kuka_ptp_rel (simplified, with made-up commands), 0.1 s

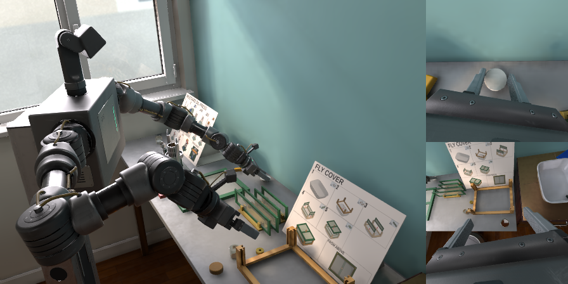R joints 89 80 -76 116 -60 4 -86, 524 -414 383, 55 38 -74, 57 -82 0, 110. L joints 46 43 -75 64 -12 -29 -90, 690 444 30, 70 12 -70, 17 -98 0, 48. Torso joints 854. Base. Camera 498 -1289 1002, -2 91 -41, 100 -1 -7

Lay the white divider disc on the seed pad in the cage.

R: PTP_REL {A1 0.02, A2 -0.01, A3 0.01, A4 0.06, A5 -0.03, A6 -0.03, A7 0.06}
L: PTP_REL {A1 0.05, A2 2.65, A3 0.73, A4 3.86, A5 -1.49, A6 -1.34, A7 1.12}
L: GRIP(42.4)
